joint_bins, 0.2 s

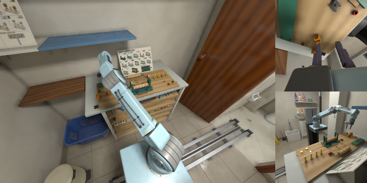R joints -26 61 -38 46 1 100 18, 722 150 1030, -3 -3 -100, -76 -65 4, 35. Torso joints 554. Base. Camera 15 156 1543, 65 -25 -72, -35 -94 0

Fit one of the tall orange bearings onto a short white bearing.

124 137 135 115 130 123 126 125 128 128 128 128
